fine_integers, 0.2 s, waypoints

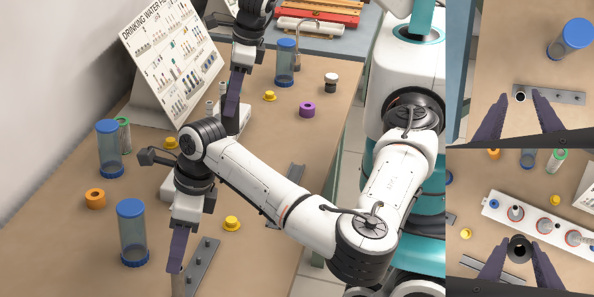R 451 17 1055, 19 6 -98, 27 -96 -1, 43. L 409 448 989, 20 6 -98, 27 -96 0, 48. Base. Camera 51 1238 1807, 27 -78 -56, -95 -32 0
45122,1709,105524,-30625,-4213,-3124,4278,40943,44849,98931,-30681,-4193,-3142,4773,0,0,0

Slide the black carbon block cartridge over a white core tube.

48223,-898,108694,-30985,-2580,-3251,3283,40943,44863,98919,-30678,-4194,-3137,4773,4,-2,-1
